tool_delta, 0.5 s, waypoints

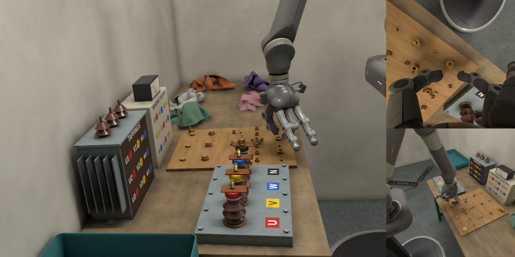R 229 497 1179, 0 100 0, 40 0 -92, 30, tips 0 -29 158, 30 124 157, 0 24 160, -30 122 159. Camera 573, -4 35 94, 99 10 0

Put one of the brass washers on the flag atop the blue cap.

R500500511500500500498t500502500i500500500m500500499r500503497
